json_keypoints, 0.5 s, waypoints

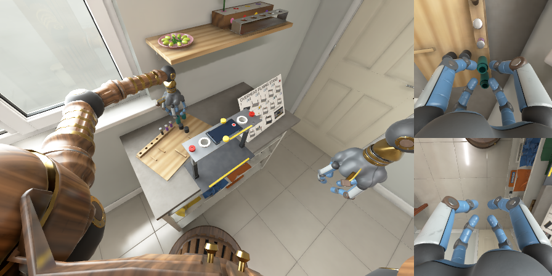R 426 -409 250, 0 0 -100, 100 2 0, 38, tips 0 -29 179, 28 0 179, 0 29 178, -28 0 179. L 808 377 102, 0 0 -100, -24 97 1, 46, tips 0 33 179, 32 0 179, 0 -33 179, -33 0 179. Base. Camera 110 15 808, 60 13 -79, 21 -98 0
{"right": {"points": [425.7, -409.3, 369.5, 397.0, -410.0, 249.5, 454.9, -408.8, 249.6], "thumb": [0.0, -28.7, 179.0], "index": [28.2, 0.2, 178.5], "middle": [0.0, 28.8, 178.4], "ring": [-28.1, 0.1, 178.9]}, "left": {"points": [808.7, 376.0, 221.6, 800.5, 408.6, 101.8, 816.5, 344.6, 101.4], "thumb": [0.0, 32.7, 178.5], "index": [32.4, -0.1, 178.6], "middle": [-0.1, -32.8, 178.5], "ring": [-32.8, -0.2, 178.7]}, "base": [0.0, 0.0, 0.000]}

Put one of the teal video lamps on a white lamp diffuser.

{"right": {"points": [425.7, -409.4, 369.5, 396.9, -410.1, 249.5, 455.0, -408.9, 249.5], "thumb": [0.0, -29.0, 179.1], "index": [28.8, 0.2, 178.1], "middle": [0.0, 28.3, 177.8], "ring": [-27.6, 0.1, 178.4]}, "left": {"points": [808.9, 374.3, 181.0, 800.6, 407.1, 61.1, 816.7, 342.6, 60.8], "thumb": [0.0, 32.8, 178.8], "index": [32.5, -0.1, 178.7], "middle": [0.0, -33.2, 178.7], "ring": [-32.7, -0.4, 178.4]}}
